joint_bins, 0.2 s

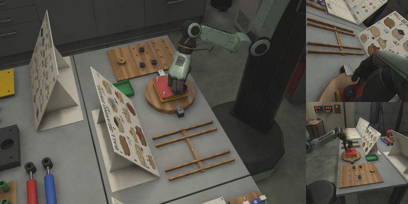R joints 38 1 116 28 -92 -45, 485 -174 76, -1 0 -100, 97 26 0, 34, tips 14 27 149, 31 81 150, 8 80 150, -13 49 80. Torso joints 710. Base. Camera 1275 383 1071, -48 -45 -75, -67 75 -2

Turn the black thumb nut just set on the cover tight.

124 115 142 127 128 131 69 128 128 128 128 129 128 128 129 128 128 128 128 128 128 128 128
